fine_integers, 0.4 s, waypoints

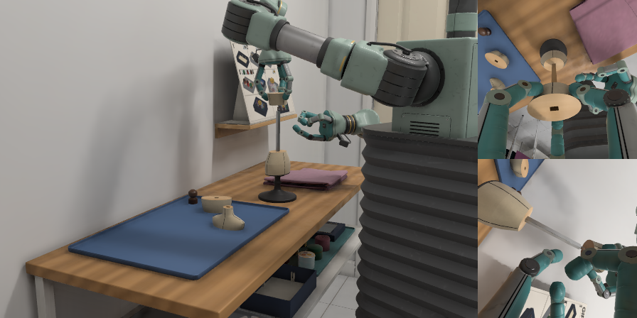R 464 76 1051, 35 94 0, 0 0 100, 10, tips 0 0 147, 16 10 108, -17 10 108. L 491 135 1147, -7 -4 -100, 42 -91 0, 46, tips 0 26 145, 25 -16 146, -32 -19 147. Base. Camera -539 1095 1228, 77 -61 -19, -62 -78 -1
46407,7620,105136,3689,20274,20312,953,0,11,14687,1612,975,10837,-1673,972,10839,49107,13542,114734,30453,6777,-1240,4607,0,2628,14536,2530,-1579,14568,-3200,-1857,14674,0,0,0

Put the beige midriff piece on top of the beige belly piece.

46379,7679,105144,3688,20289,20300,964,0,-7,14599,1556,919,10848,-1690,1000,10853,49107,13510,114576,30403,6799,-1165,3080,-100,1960,14252,1132,-1481,14168,-1067,-778,13878,2,-2,-5
